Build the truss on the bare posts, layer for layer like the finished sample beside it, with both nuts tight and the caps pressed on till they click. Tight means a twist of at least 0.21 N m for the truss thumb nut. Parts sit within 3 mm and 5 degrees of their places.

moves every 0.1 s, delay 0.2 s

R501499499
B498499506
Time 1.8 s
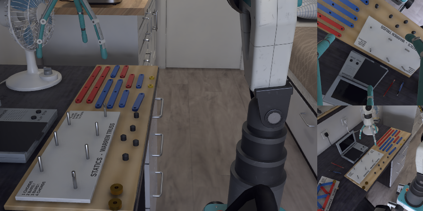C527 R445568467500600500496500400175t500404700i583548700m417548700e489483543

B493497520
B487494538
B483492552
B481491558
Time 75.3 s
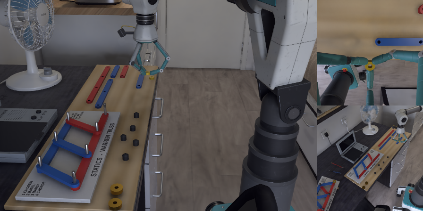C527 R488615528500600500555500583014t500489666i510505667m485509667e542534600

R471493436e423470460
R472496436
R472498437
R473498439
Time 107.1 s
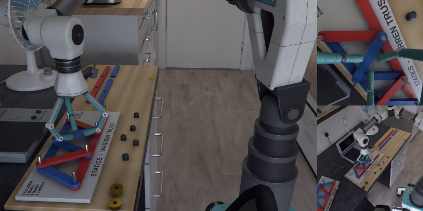C527 R447622438500600499545499411031t500478667i519511667m481511667e468522521

R505487546500490500500
R505495558501488500500
R506498564501486500500
R507499566501485500500
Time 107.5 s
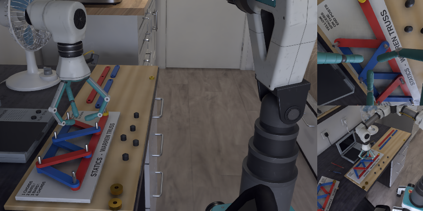C527 R447615446500600499550499413031t500478667i519511667m481511667e470517530

R507498566500485500500e529502558
R507498566500485500500e532503556
R506498567501485500500e535503554
R507500567501485500500e537507551
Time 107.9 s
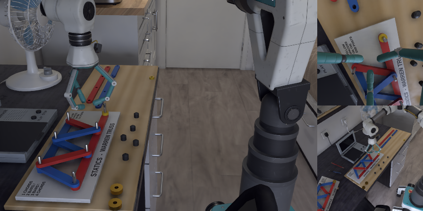C527 R449615469500600499564499423031t500478667i519511667m481511667e478518550

R506499567501485500500e540507549
R507499566501486500500e542508546
R507499567501486500500e545508544
R506499567501485500500
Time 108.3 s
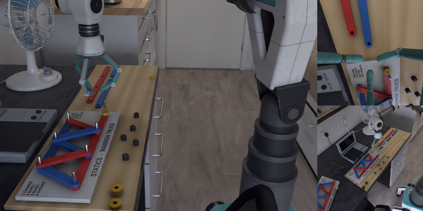C527 R450615492500600499576499435031t500478667i519511667m481511667e490519568

R506498567501485500500
R507499566501485500500
R507499566501485500500
R507499567501485500500
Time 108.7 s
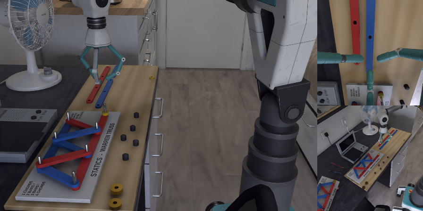C527 R452615515500600499586499449031t500478667i519511667m481511667e506522583

R506498567501485500500
R506498567501485501500
R506498566501485501500
R506500564501486500500
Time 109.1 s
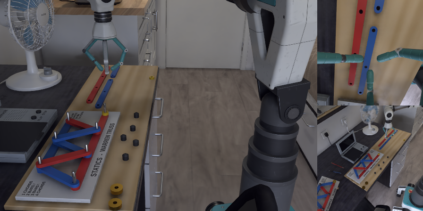C527 R453615537500600499594499465031t500478667i519511667m481511667e522527593

R506501560501487500500
R506505554501488500500
R505508547501489500500
R504513537501491500500
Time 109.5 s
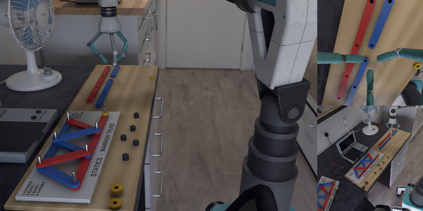C527 R455615560500600500598500481031t500478667i519511667m481511667e535531598

R503517527501493501500
R502519516
R502517508500498500500
R501510502500499500500
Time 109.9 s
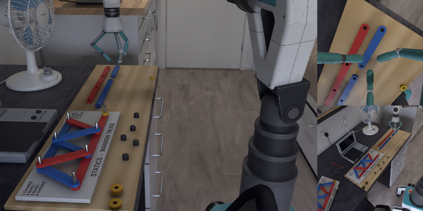C527 R456619574500600500600500493031t500478667i519511667m481511667e541533599

hold
hold
R502499499
hold
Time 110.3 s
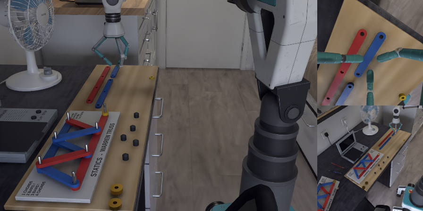C527 R456624576500600500600500495031t500478667i519511667m481511667e541533599

hold
R501504499
R501509499
R501513499
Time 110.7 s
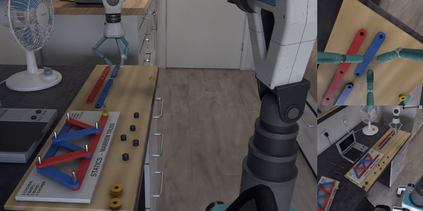C527 R456624576500600500600500495031t500478667i519511667m481511667e541533599

R501512499
R501510499
R501508499
R501506499
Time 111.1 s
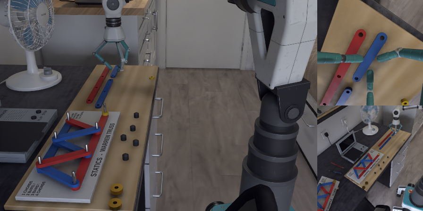C527 R456629576500600500600500495031t500478667i519511667m481511667e540533599

R501504499
R501502499
hold
R501500499t500499501
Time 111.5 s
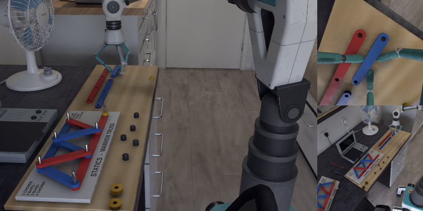C527 R456631576500600500600500495031t500478667i519511667m481511667e539533599

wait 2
Rt500504501i496498500m504498500
hold
Rt500499500i496497500m504498500
Rt500498500i496497500m499500500
Ri496497500
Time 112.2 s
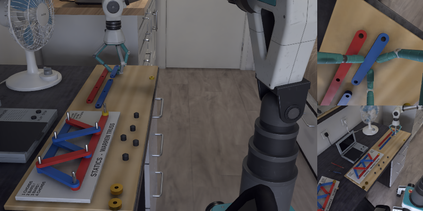C527 R456631576500600500600500495026t500480667i516510668m483510668e539533599

Rt500502500i499499499m502498499
Rt500505498i497498497m506496497
Rt500506498i496497497m507496497
R502496499m504497498
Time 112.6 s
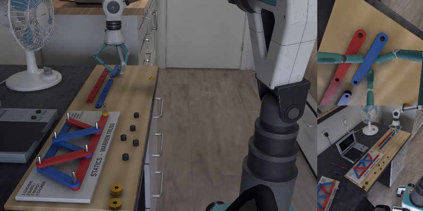C527 R456631576500600500600500495025t500479667i514509667m484510667e539533599

R502488499m502497499
R501478497500502500500i498496498
R500468494500504500500m501496499
R500462486500507500500
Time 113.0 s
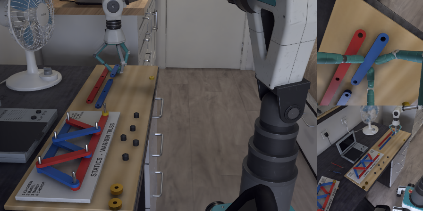C527 R456630576500600500600500495022t500480667i513509666m487509666e539533599

R499459475500511500500
R499462462500514500500i499495499
R497467449500516500500
R496475440500517500500
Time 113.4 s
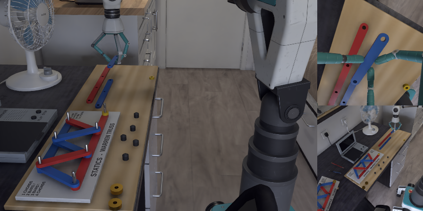C527 R456618571500600500599500485022t500480667i513509666m487509666e540533599

R496483435500517499500
R496491433500517499500
R496495432500517500500e459488485
R496497432499517500500m500496499e459489482
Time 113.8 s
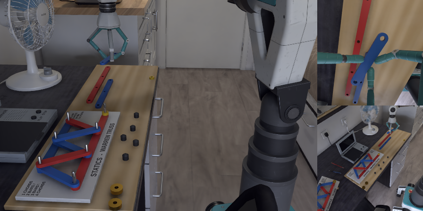C527 R454610551500600500594500466021t500480667i513509667m487509666e532531597

R496498432499517500500e457489479
R496499432499518500500e456491476
R496499432500518500500i497497498m503497498e454491472
R496498432500518500500e455492470
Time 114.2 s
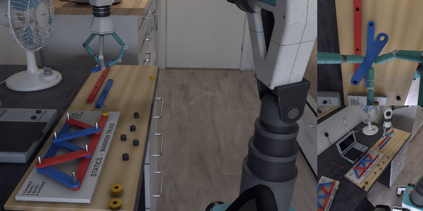C527 R453610528500600500586500448021t500480667i513509667m487509666e518527591

R497498432500517500500e455492466
R496499433499517500500e456492462
R495499432499517500500e457494459
R496499434499517500500e460496458
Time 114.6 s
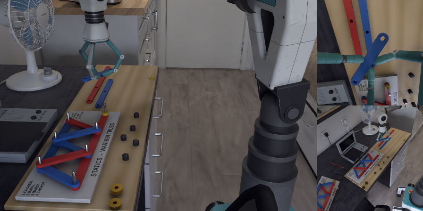C527 R451610506500600501573500432021t500480667i512509666m488509666e502523580

R496499437499516500500e463496456
R497499442500515500500e468499459
R497499448500514501500e473499462
R498501455500512501500e478500466
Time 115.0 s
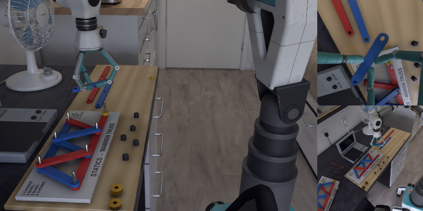C527 R449610484501600500559500419021t500480667i512509666m488509666e487521565

R498503462499509501500
R499507472499506500500
R500511482
R500511491
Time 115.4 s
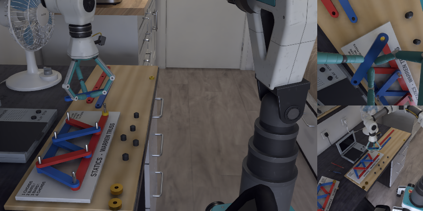C527 R448611469500600500547500412021t500480667i512509666m488509666e478520551

R501507496i499496499m501496499
hold
R501499499500501501500
hold
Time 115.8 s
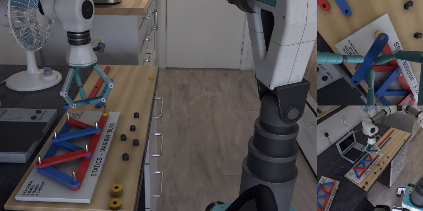C527 R448614466500600500546500411021t500480667i512509666m488509666e476522548

hold
hold
R502502499500499500500
R502505499
R502507500
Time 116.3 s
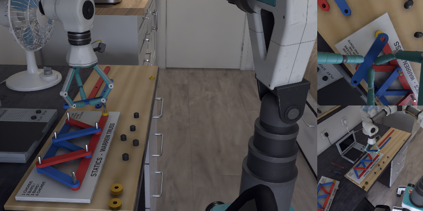C527 R448614465500600500545500411021t500480667i512509666m488509666e476522548

R501506500
R501505499
R501504499
R501503499
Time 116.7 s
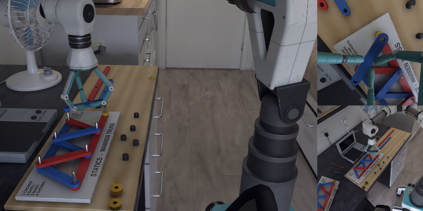C527 R448616466500600500546500411021t500480667i512509666m488509666e476523548

R501503499
R501503499
R501504499
hold
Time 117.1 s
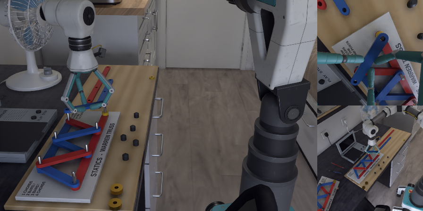C527 R448618466500600500546500411021t500480667i512509666m488509666e476524547

hold
Ri500495499
hold
hold
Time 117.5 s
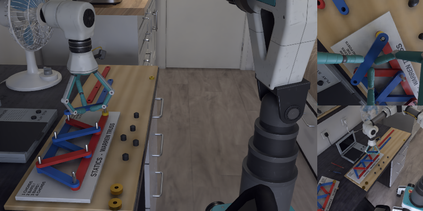C527 R448619465500600500546500411021t500480667i512509666m488509666e476524547

R502503500
R501507500
R501511500
R501511499
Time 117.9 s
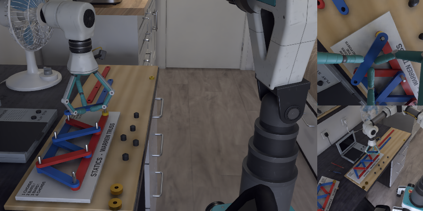C527 R448620465500600500546500411021t500480667i512509667m488509666e476525547

R501509499
R501508499
hold
hold
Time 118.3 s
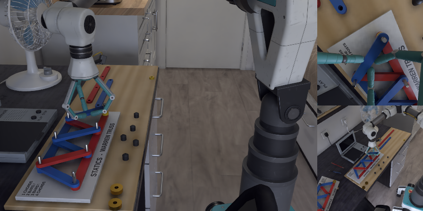C527 R448624466500600500546500411021t500480667i512509667m488509666e475526547

Ri499495498m500496499
hold
hold
Rt500503499i500498499m500498500
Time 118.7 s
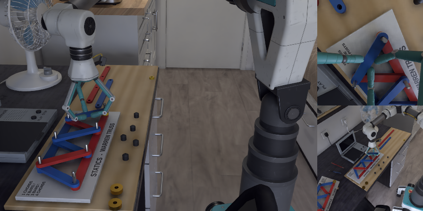C527 R448624465500600500546500411021t500480667i512508667m488509666e475527547

R501499500t500501500i500500501m501500500
Rt500499500i501501500m499500500
Rt500498500i502501500m498501500
Rt500497499i503501499m497501500
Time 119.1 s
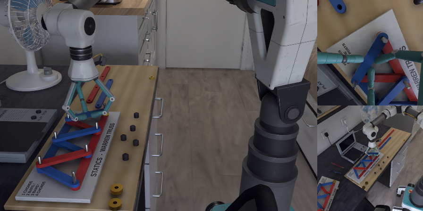C527 R448624465500600500546500411021t500479667i513509668m488509666e475527547

hold
Rt500499500i502501500m497501500
Rt500501501i503501501m496501501
R501494499t500502501i503501501
R501487499m497500501
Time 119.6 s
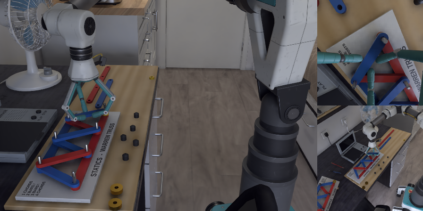C527 R448624466500600500546500411028t500476667i516510667m485510666e475527547

R502477500
R503469503i501500500
R509469513
R516476529500499500500e519490532
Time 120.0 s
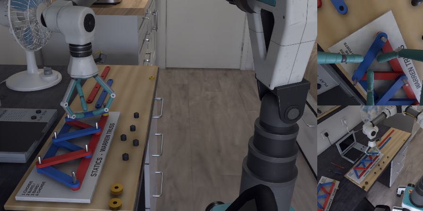C527 R448621466500600500546500411031t500478668i518511668m481511667e476526547

R524486545500498500500e529493546
R529494556500497500500
R531497559501496500500
R532499561501496499500
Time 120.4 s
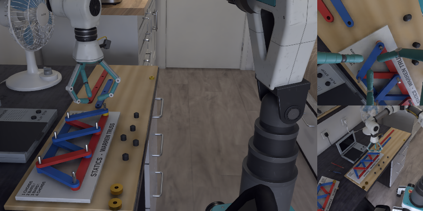C527 R452613474499600500546500411031t500478668i519511668m481511667e481522556

R532499560501497499500
R532499560501497499500
R532499560501497500500
R531499560500496500500
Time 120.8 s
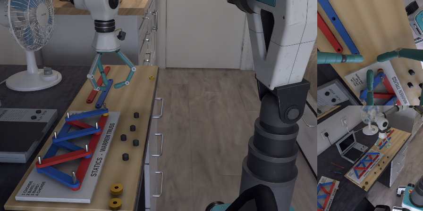C527 R462613494500600500550500413031t500478668i519511668m481511667e496523575

R532499561
R531499561501497500500
R532499561501497500500
R532499560501496500500
